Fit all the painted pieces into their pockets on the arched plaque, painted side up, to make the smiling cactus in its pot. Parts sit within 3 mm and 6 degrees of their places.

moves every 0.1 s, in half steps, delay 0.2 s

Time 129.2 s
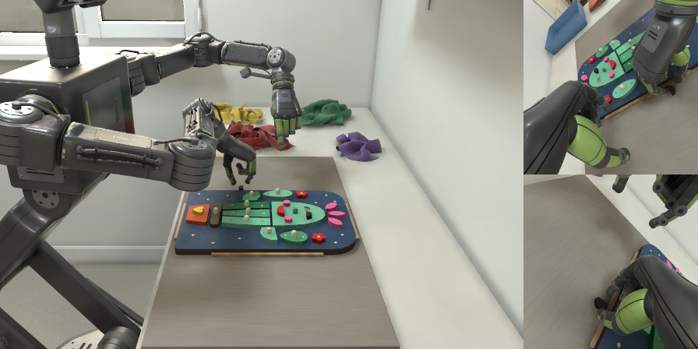C525 R488646552500600500599500516011t515528625i515566625m506543574r490541566l479539559e466597471 L514623571502600500489500599040t515491625i515416626m506457574r490460566l479460559e453575635

R499514498e491530504
R499510498e493524503
hold
hold
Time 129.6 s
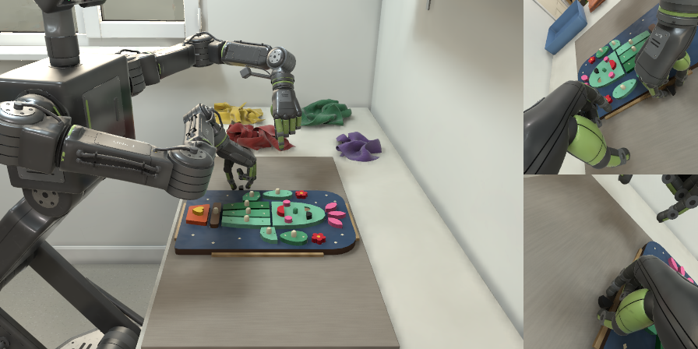C525 R488649552500600500599500516011t515528625i515566625m506543574r490541566l479539559e464601471 L514623571502600500489500599040t515491625i515416626m506457574r490460566l479460559e453575635

hold
R496498500t500506500i500496500
R495498498
Rt500506499i500495500
Rt500506499i500495500
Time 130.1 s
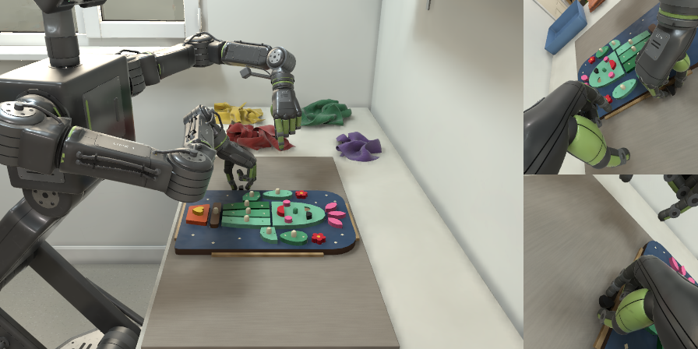C525 R488650552500600500599500516006t515532625i515563625m506543574r490541566l479539559e464603471 L514623571502600500489500599040t515491625i515416626m506457574r490460566l479460559e453575635

Rt500505500i501495500
Rt500499500i500499500
Rt501504498i501495498m500500499r500500499l500500499
Rt501508497i501492497m500500497r500500497l500500497
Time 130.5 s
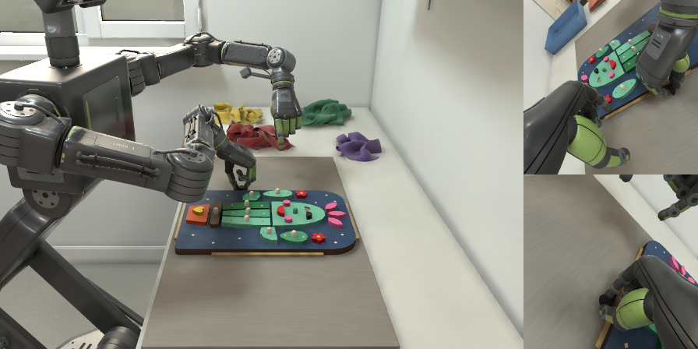C525 R488650552500600500599500516002t515535625i516560626m506543574r490541566l479539559e464603470 L514623571502600500489500599040t515491625i515416626m506457574r490460566l479460559e453575635

R497490499l501500497
R497480499500498500500t501508498i501493498m500500497r500500497
R494474502500486500500m500500497r500500497l501501497
R491474504500472500500m500500497
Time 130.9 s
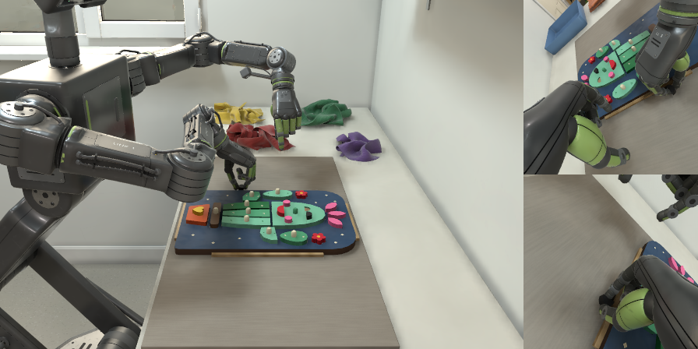C525 R487648552500600500599500517001t515535624i516559625m506544571r490540563l479539556e464602470 L514623571502600500489500599040t515491625i515416626m506457574r490460566l479460559e453575635

R486482507500456500500m500500497r500500497l500500498
R484492508500444500500m500500497r500501497l500500498
R483496511502438499500
R483498511502436499500m500500497r500501498l500501498e504488471
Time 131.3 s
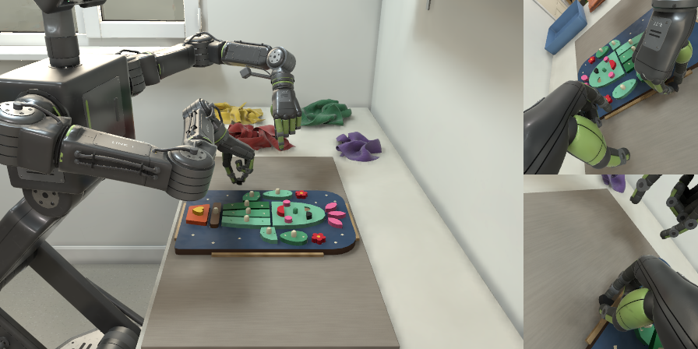C525 R485645554500600499589501546001t515536624i516559625m506544568r490541559l479540553e465600465 L514623571502600500489500599040t515491625i515416626m506457574r490460566l479460559e453575635

R483498511500436500500e504484477
R483498511500438500500m500500497r500501498l500501499e503490484
R483498511501438502500e503490490
R482498509501438502500
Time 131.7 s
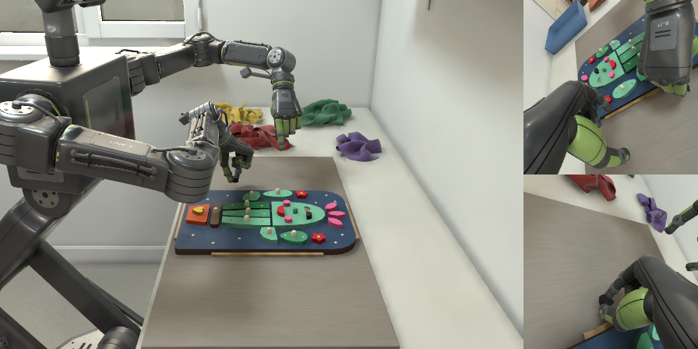C525 R482644556500600500562500579001t515536624i516559625m507544565r490541557l478541552e466598461 L514623571502600500489500599040t515491625i515416626m506457574r490460566l479460559e453574635

R482498509500438500500
R483498511502440499500
R485498510502446499500
R486502507500454500500
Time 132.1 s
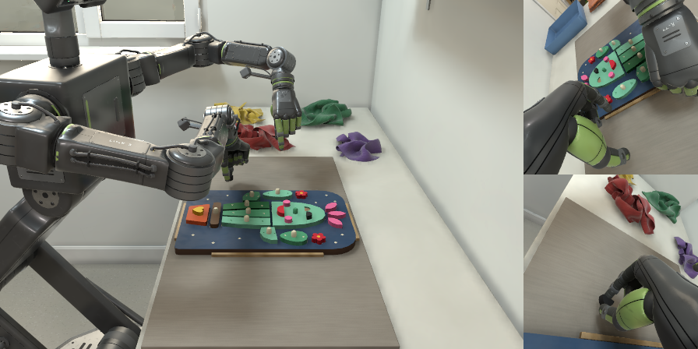C525 R479644559500600500520500598001t515536624i516559625m507544563r490542556l478541551e466596459 L514623571502600501489500599040t515491625i515416626m506457574r490460566l479460559e453575635

R491506504500470500500
R496510500
R495506498500496500500
hold
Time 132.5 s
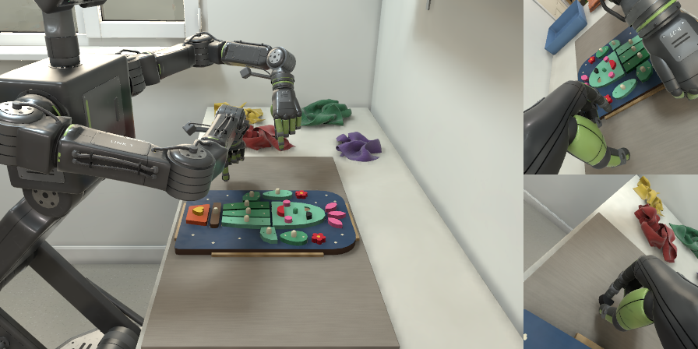C525 R477646561500600500492500600001t515536624i516559625m507544563r490542556l478541551e466598463 L514623571502600500489500599040t515491625i515416626m506457574r490460566l479460559e453575635

R497498499
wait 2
R499502496499504498500
R500504496499508498500
R500504496500506500500
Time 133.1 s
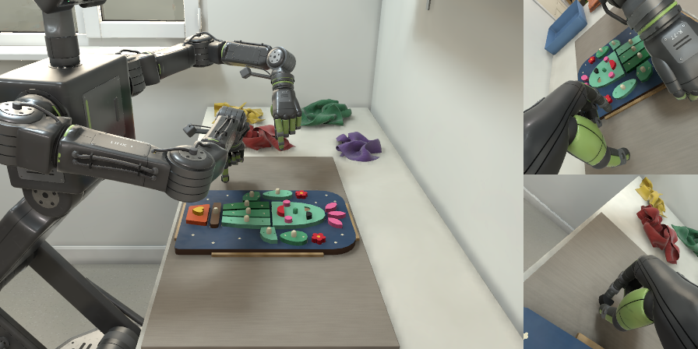C525 R477646561500600500491500600001t515536624i516559625m507544563r490542556l478541551e466598463 L514623571502600500489500599040t515491625i515416626m506457574r490460566l479460559e453575635

R499504498
R497506499500502500500
R497506499
R497504499
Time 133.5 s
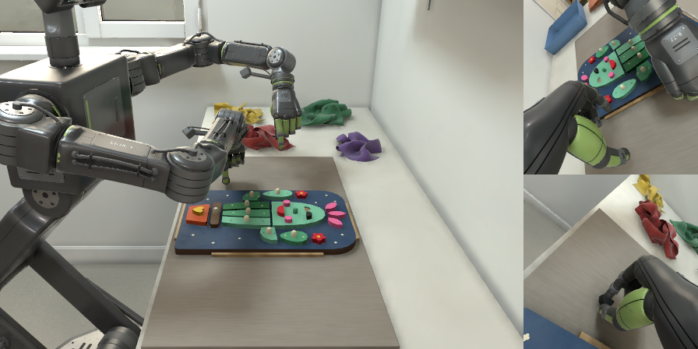C525 R477648560500600500495500600001t515536624i516559625m507544563r490542556l478541551e466599462 L514623571502600500489500599040t515491625i515416626m506457574r490460566l479460559e453575635

R497504499
hold
hold
hold
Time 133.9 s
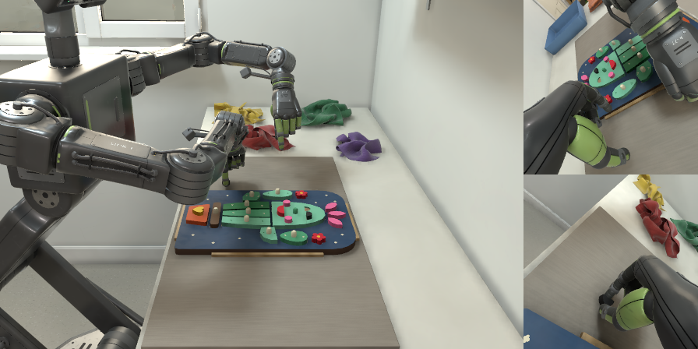C525 R477649560500600500496500600001t515536624i516559625m507544563r490542556l478541551e465600462 L514623571502600500489500599040t515491625i515416626m506457574r490460566l479460559e453575635

Rt500504499i500496499 Lt500491500i500511500
R499500498t500499500i500499500
Rt500498500i500502500 Lt500491500i500512500
R497498497t500496500i500504500 Lt500491500i500512500
R497490497t500489500i499511500m500500502r500499502l500499502 Lt500490500i500506500
